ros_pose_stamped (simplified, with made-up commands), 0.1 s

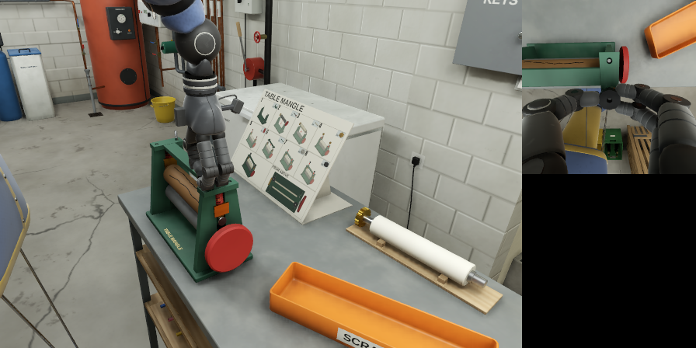R 554 -88 233, 0 0 -100, 20 -98 0, 22, tips 0 -25 157, 15 19 160, -15 20 160. Camera 447 -744 581, 29 84 -45, 95 -31 2
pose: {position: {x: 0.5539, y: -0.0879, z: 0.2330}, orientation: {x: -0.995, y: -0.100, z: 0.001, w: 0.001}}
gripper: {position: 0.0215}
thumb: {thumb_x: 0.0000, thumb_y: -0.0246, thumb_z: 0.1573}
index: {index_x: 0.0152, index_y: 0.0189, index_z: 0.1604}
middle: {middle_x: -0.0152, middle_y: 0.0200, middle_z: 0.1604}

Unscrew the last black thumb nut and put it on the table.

pose: {position: {x: 0.5542, y: -0.0865, z: 0.2378}, orientation: {x: -0.995, y: -0.098, z: 0.002, w: 0.002}}
gripper: {position: 0.0071}
thumb: {thumb_x: 0.0000, thumb_y: -0.0188, thumb_z: 0.1545}
index: {index_x: 0.0152, index_y: 0.0102, index_z: 0.1567}
middle: {middle_x: -0.0152, middle_y: 0.0106, middle_z: 0.1568}
